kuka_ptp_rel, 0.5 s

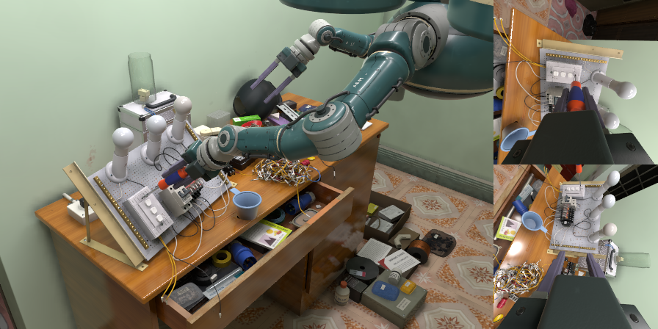R joints 53 8 -57 88 -137 64 128, 439 96 431, 43 57 -69, 75 19 63, 42. L joints -15 68 -5 91 -139 24 -44, 398 466 339, 75 14 -65, 58 33 74, 25. Torso joints 684. Camera -317 1025 909, 56 -65 -51, -75 -66 0

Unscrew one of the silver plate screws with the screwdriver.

L: PTP_REL {A1 4.00, A2 -21.98, A3 19.34, A4 1.56, A5 0.14, A6 17.05, A7 36.49}
L: GRIP(0.0)
